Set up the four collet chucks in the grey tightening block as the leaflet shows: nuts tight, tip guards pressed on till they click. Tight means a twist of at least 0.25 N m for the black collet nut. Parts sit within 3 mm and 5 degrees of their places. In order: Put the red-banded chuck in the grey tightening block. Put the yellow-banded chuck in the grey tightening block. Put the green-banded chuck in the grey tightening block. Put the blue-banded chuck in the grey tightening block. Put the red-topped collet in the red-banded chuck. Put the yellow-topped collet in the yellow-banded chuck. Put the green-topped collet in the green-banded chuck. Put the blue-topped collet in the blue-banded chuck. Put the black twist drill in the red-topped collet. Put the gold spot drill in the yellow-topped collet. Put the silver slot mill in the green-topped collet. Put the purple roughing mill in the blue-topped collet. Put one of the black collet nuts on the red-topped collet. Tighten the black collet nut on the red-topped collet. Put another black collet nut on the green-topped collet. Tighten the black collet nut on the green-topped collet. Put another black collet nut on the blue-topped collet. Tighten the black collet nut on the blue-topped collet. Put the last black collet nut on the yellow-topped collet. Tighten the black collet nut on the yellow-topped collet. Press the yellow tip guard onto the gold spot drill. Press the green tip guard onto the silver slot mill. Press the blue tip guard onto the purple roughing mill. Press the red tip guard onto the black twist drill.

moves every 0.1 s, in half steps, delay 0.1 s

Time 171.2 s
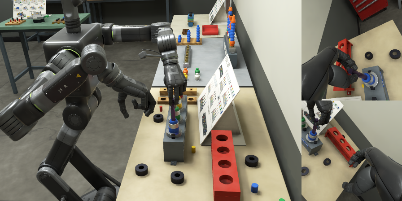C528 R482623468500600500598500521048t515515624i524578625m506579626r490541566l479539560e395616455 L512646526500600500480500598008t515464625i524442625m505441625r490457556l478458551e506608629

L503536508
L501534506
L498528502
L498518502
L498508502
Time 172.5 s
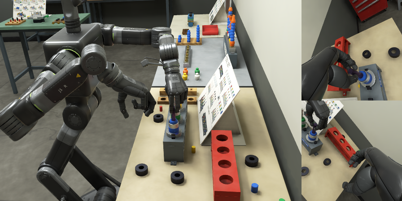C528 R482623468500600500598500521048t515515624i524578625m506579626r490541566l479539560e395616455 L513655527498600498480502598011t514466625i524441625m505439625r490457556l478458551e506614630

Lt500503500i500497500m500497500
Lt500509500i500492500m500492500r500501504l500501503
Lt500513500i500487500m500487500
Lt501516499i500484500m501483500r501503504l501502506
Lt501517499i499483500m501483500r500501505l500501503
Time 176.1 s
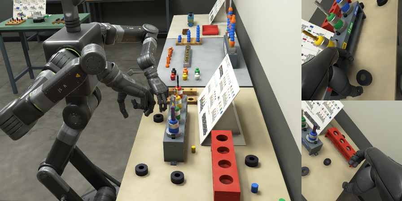C528 R482623468500600500598500521048t515515624i524578625m506579626r490541566l479539560e394616455 L497691596500600500448500585072t515497624i523410625m506410625r490460566l479461559e488629695

L500524502
L500506502
hold
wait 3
L502498500
hold
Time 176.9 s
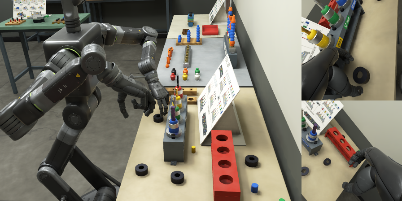C528 R482623468500600500598500521048t515515624i524578625m506579626r490541566l479539560e394616455 L497694596500600500448500585072t515497624i523410625m506410625r490460566l479461559e487631695

hold
hold
L500518502t500494500i500505500m500506500
L501538504t500489500i500511500m500511500
L501548504t500488500i500512500m500512500
L502544502t500489500i500512500m500512500
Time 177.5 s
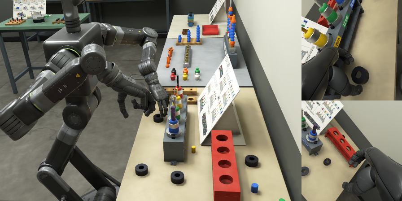C528 R482623468500600500598500521048t515515624i524578625m506579626r490541566l479539560e394616455 L497699596500600500448500585056t515489624i523418625m506418625r490460566l479461559e486634694

L502528502t500490500i500511500m500511500
L500512502t500503500i500501500m500505500
Lt501498499i500501499m500501499
Lt501490499i500504499m500503499r500500498l500499498
Lt501482497i499507499m500505498r500500497l501500497
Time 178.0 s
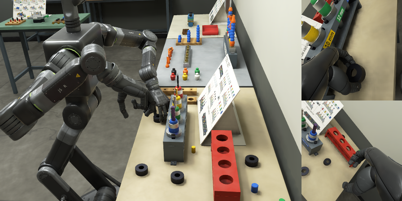C528 R482623468500600500598500521048t515515624i524578625m506579626r490541566l479539560e394616455 L497704596500600500448500585044t515485624i524425625m506426625r490460566l479461559e486637694

Lt501482497i499508499m500506498r500500497l501499497
Lt501482497i499510499m500509498r500500497l501499497
Lr500500497
Lr500500497l500500498
Lt502482497i499510498r500500497l500500498
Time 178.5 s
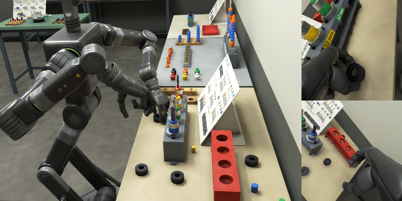C528 R482623468500600500598500521048t515515624i524578625m506579626r490541566l479539560e394616455 L497704596500600500448500585042t515483624i524426626m506427625r490459561l479460555e486637694

hold
L500488502r500499497l500499498
L500466502e508478503
L502436500e513462504
L500412500r499499499l500499499e515448506
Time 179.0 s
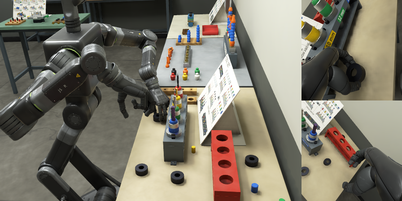C528 R482623468500600500598500521048t515515624i524578625m506579626r490541566l479539560e394616455 L497700596500600500448500585042t515483624i524426625m507427625r490459557l479459552e487633695

L500394502
L501386504500498500500
L506386503
L511386505500496500500
L521388505500492502500e508432501
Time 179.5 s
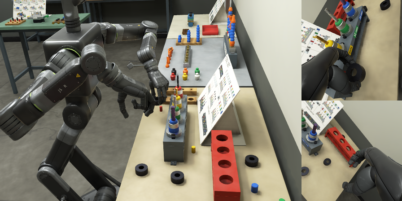C528 R482623468500600500598500521048t515515624i524578625m506579626r490541566l479539560e394616455 L499671596501600500446500584042t515483624i524426625m507427625r490458556l478458551e489618696

L529390506500488502500e506432501
L540394509500484500500e504436497
L548398512500482500500e500444498
L556402513500480500500e500446498
L562406514500476500500
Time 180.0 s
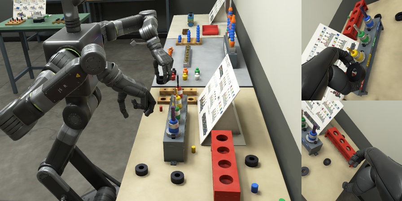C528 R482623468500600500598500521048t515515624i524578625m506579626r490541566l479539560e394616455 L509646598500600500435500576042t515483624i524426625m507427625r490458556l478458551e490603696

L562418512500476500500
L560436512500476500500
L552472511500480500500
L540512511500486500500
L525542507500492500500
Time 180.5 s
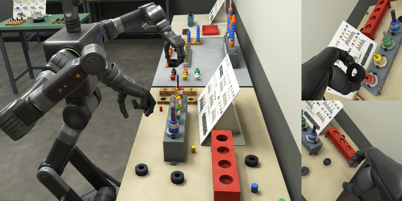C528 R482623468500600500598500521048t515515624i524578625m506579626r490541566l479539560e394616455 L521634600500600500423500564042t515483624i524426625m507427625r490458556l478458551e491598694

L511552505
L503542504500498498500
L498520502
hold
hold
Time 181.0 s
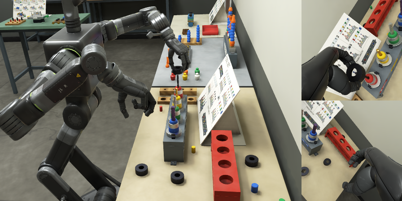C528 R482623468500600500598500521048t515515624i524578625m506579626r490541566l479539560e394616455 L523643601500600500422500562042t515483624i524426625m507427625r490458556l478458551e491602694

hold
L501518504
L501538506500500502500
L501562506
L501572504e499528504
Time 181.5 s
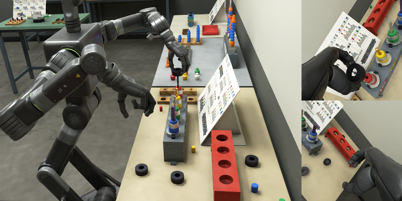C528 R482623468500600500598500521048t515515624i524578625m506579626r490541566l479539560e394616455 L524650601499600500422499562042t515483624i524426625m507427625r490458556l478458551e491606695

L500574502
L500564502
L498548502
L498530502
L500518502
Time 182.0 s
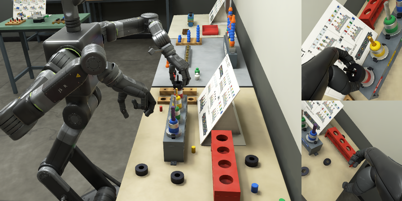C528 R482624468500600500598500521048t515515624i524578625m506579626r490541566l479539560e394616455 L524664601499600501422499562042t515483624i524426625m507427625r490458556l478458551e491612695

L500514502
L500508502
hold
hold
L498502502t501491499i499505499m500504499
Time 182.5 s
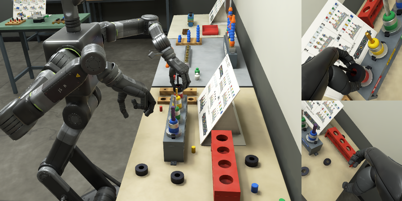C528 R482623468500600500598500521048t515515624i524578625m506579626r490541566l479539560e394616455 L524666601500600500422500562042t515484624i524426625m507428625r490458556l478458551e491613695

L498502502500504500500t501500500i500501500m500501500
L500502502500522500500t500499500i500501500
L498502502500544500500i500501500m500501500e490486515
L499500504500564500500t500494500i500502500r500502509l501503508
L499500504498578502500t500489499i499505499m500504499r500502508l501503507
L499500504498584502500t500486498i499508499m500507498r500500503l500501502
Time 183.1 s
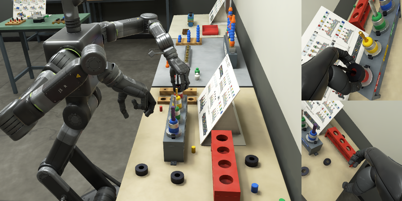C528 R482623468500600500598500521048t515515624i524578625m506579626r490541566l479539560e394616455 L524666601500600501451499587043t516483625i524424626m506426626r490460563l479461557e490611697

L498500502498586500500m500508498r500500497l501499498e510498487
L498500502500588500500t500490498i500508499m500507498r500500497
L499500504500594500500t500491499i500506499m500506499r500499497l501499498
L497500504500602502500t499492499m500505499r500499497l500500498
L497500504500610502500t499493499m500506498l500500498e543518428
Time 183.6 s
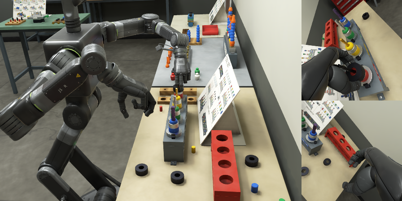C528 R482623468500600500598500521048t515515624i524578625m506579626r490541566l479539560e394616455 L524666601500600500517500598042t516482624i524424626m506426626r490459560l479460554e494614690

L497500506500614502500m500505498r500499498l500499498
L497500506500612500500t501494499i499507499m500506498
L499500506500612500500t501492499i499508499m500508498r500499499l500499499e538498406
L499500506500612500500t502490499r500499499
L499498508502610500500t502489499i499509499m500509498e526486408
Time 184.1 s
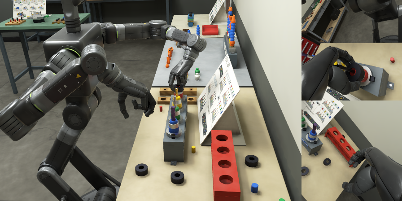C528 R482624468500600500598500521048t515515624i524578625m506579626r490541566l479539560e395616455 L523667601500600499590500543042t514482624i524424626m506426625r490458557l478459552e504615668

L499500508502612500500r500499499e522462408
L501500508502610500500t503489498m500507498l500500499e517430413
L503500508502610500500t504490499i500506499m500506499e506422425
L503498508502610498500t504491499i500505499m500505499e502438437
L505498507502578498500t503492499e499466462
